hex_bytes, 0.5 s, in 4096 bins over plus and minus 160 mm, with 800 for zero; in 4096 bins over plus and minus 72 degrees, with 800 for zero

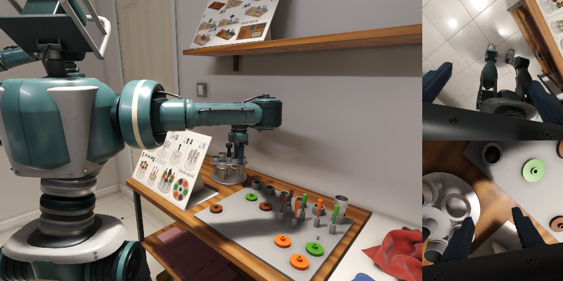R 116 361 961, 0 100 -1, 15 -1 -99, 54. L -528 122 908, 0 100 0, 100 0 -8, 110. Base. Camera 511, 0 28 96, 100 1 0

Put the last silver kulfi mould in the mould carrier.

BCDC557F28087FB8B481E800800800800800800000800800800
